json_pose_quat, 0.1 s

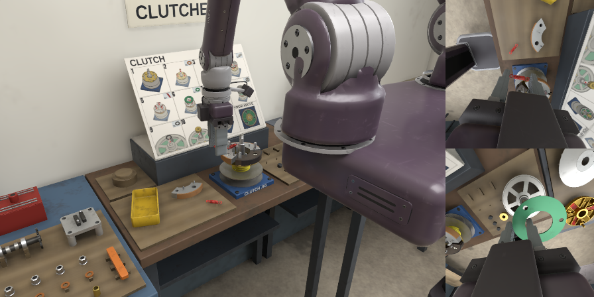R 452 -264 154, 0 0 -100, -22 -97 0, 29. L 435 109 162, 0 0 -100, 96 -27 0, 42. Base. Camera -197 532 532, 74 -51 -44, -57 -82 -1
{"right": {"position": [0.452, -0.264, 0.154], "rotation": [0.001, -0.994, 0.113, 0.002], "gripper": 0.029}, "left": {"position": [0.435, 0.109, 0.162], "rotation": [0.000, -0.795, -0.606, 0.000], "gripper": 0.042}, "base": [0.000, 0.000, 0.000]}

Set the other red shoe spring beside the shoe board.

{"right": {"rotation": [0.000, -0.994, 0.113, 0.002], "gripper": 0.000}, "left": {"position": [0.426, 0.150, 0.129], "rotation": [0.001, -0.795, -0.606, -0.002], "gripper": 0.032}}
